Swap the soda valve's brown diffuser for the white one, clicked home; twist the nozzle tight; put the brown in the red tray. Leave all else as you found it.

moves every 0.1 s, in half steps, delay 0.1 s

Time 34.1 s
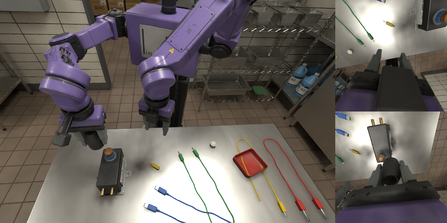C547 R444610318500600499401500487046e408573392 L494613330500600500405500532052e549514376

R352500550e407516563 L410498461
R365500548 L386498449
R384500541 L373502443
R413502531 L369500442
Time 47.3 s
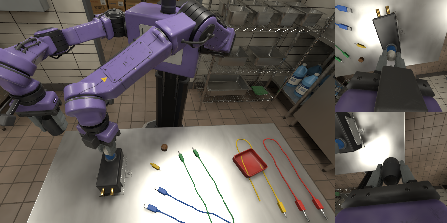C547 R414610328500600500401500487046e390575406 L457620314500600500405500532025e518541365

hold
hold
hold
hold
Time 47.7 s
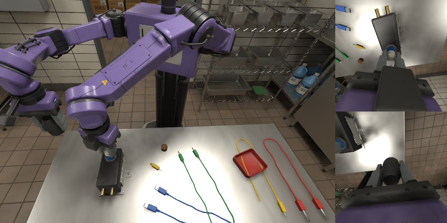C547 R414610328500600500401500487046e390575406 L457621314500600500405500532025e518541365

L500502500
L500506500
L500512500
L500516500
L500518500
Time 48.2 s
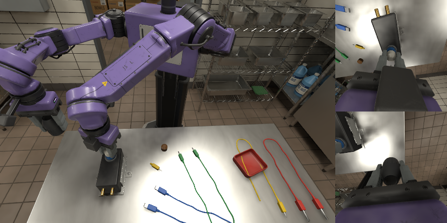C547 R414610328500600500401500487046e390575406 L457623314500600500405500532025e518542365

L500518500
L500522500
hold
hold
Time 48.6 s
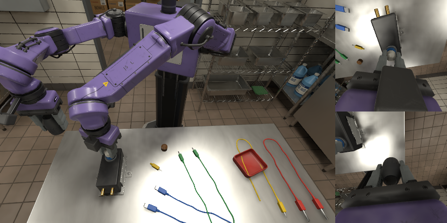C547 R414610328500600500401500487046e390575406 L457623314500600499405500532025e518542365

hold
L500522500
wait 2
L500514500
L500506500501500498523
hold
L501502498500500500500
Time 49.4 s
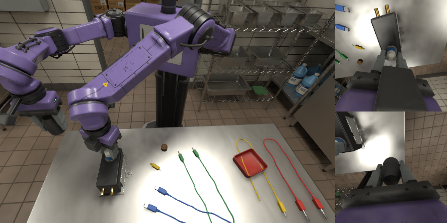C547 R414610328500600500401500487046e390576406 L457624314500600500405500532048e518542365

hold
L501492503
L501482503
L500468500
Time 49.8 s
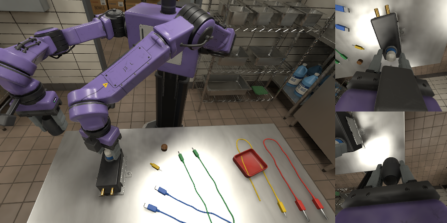C547 R414610328500600500401500487046e390575406 L457623314500600500405500532048e518541365

L506450502
L515440507500500500504
L544452520
R504498501 L577476535
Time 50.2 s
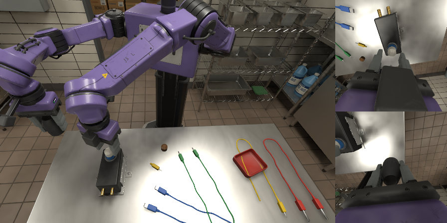C547 R414610328500600500401500487046e390575406 L460615315500600499405500532052e521536367

R516500497 L609498547
R533500489 L631510558
R564502478e533502468 L642514563
R594504469e550500455 L645518566
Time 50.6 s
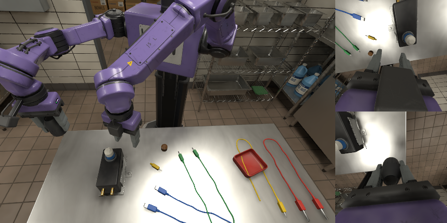C547 R418610327500600500401500487046e392575404 L477615323500600499405500532052e534521372

R621506461e568500444 L637532564
R636506455e582494440 L625550556
R638506453e593494439 L598572543e539482510
R636506455e598494443 L568590530e515510480
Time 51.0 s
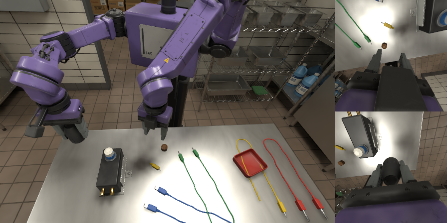C547 R441611319500600501401500487046e404575394 L499624333499600499405500532052e545514377

R619506460e590492453 L536600518
R596508467e580496464 L516598509e486524471
R566512477 L505580504e471536466
R538516487 L501558503e476528476
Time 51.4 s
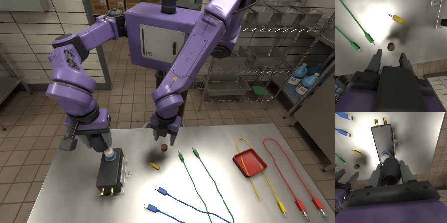C547 R455612314500600501401500487046e418574388 L502638334500600500405500532052e543519371

R516514495 L499532502e484516484
hold
hold
hold
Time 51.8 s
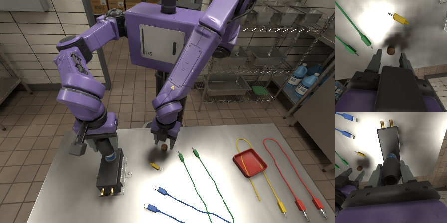C547 R457614314500600500401500487046e419575387 L502642335500600500405500532052e541521370

hold
L500500500
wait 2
R500510500 L500516500
R501522498 L500530500
R501540498 L502540501
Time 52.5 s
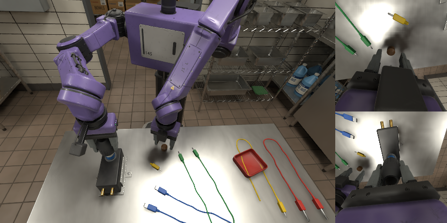C547 R457615314500600500401500487046e419575387 L502643335500600500405500532052e540522369

R501550498 L500538500
R498550499 L500526500
R499540502e497524501 L500514500
R499530502e499524502
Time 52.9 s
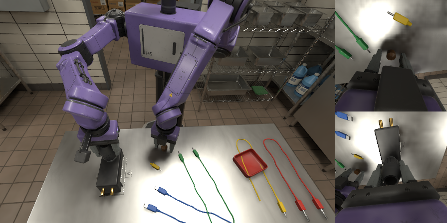C547 R457624314500600500401500487046e419579388 L502649335500600500405500532052e538524367

R501522503 L500500500500500500460
L500500500500500500460
R500508500 L500500500500500500463
hold
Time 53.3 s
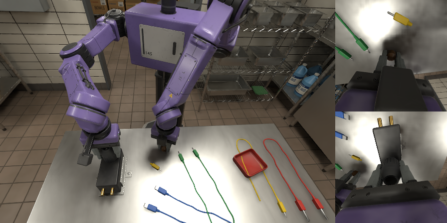C547 R457626314500600500401500487046e419581388 L502649335500600500405500532024e538525367

R500502500502506501500
R500502500502530501500
R500502500502560501500
R500502500502596501500e497484501
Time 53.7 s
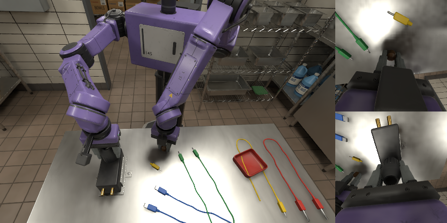C547 R457626314500600500400500499046e419580388 L503649335500600500405500532024e538525367

R500502500502622501500 L500496500
R500502500502638501500e497480501 L500484500
R500502500500644500500 L500462500
R500502500500646500500e499478497 L503426499
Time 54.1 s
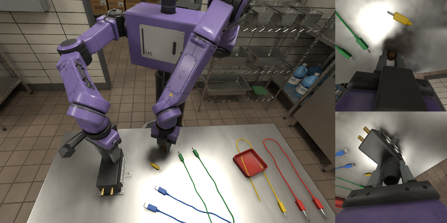C547 R457626314500600500424500565046e418577388 L502646335500600500405500532024e539523368

R500502500500648500500 L509394497
R500502500500648500500e500478500 L533384494e541462536
R501502498501648498500 L565394487e589450545
R501502498501648498500 L605426480
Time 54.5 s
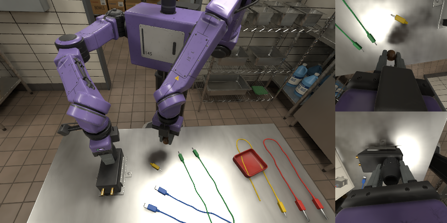C547 R457626314500600500495500600046e418573388 L506630334500600499405500532024e548514375

R501502498501648498500 L636456476
R501502498501648498500e499474502 L654480471
R501502498501646498500 L660492471
R501502498501638498500 L663496469
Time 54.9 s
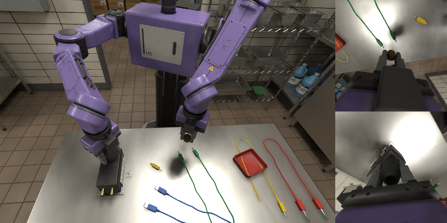C547 R457626314500600500569500572046e418569388 L529624330499600499405500532024e566512379

R501502498500624500500e504482501 L665498470
R501502498500600500500 L665498470
R501502498500576500500 L665500470e595520524
R501502498500554500500 L663498469e591526524
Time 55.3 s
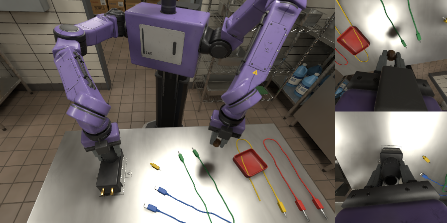C547 R457626314500600500599500516046e419566388 L558623324499600500405499532024e582513383

R501502498500536500500 L660498471e581528523
R501502498500522500500 L647500473e555520517
L626500479e529512509
L595500484e511504504
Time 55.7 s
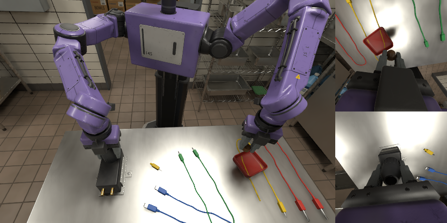C547 R457627314500600500600500508046e419565388 L578623321499600500405499532024e593517386

L566500489e504502501
L538500493e501502498
L518500495
hold
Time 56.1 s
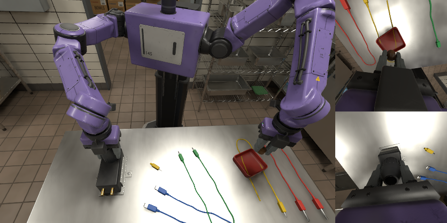C547 R457627314500600500600500506046e419565388 L586622320500600500405500532024e593517387

L503500499
hold
hold
R501502498500506500522 L500512500e488498490
R501498498 L498530499e479500479
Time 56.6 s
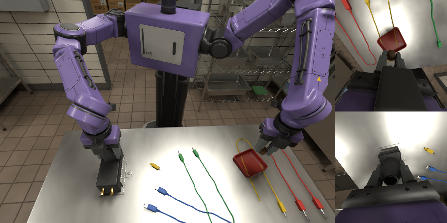C547 R457627314500600500600500506047e419565388 L587622319500600500405500532024e593517386

R498486499 L497560501e481512460
R498468499 L496584501
R500436500 L497596501
R499408502 L499594502
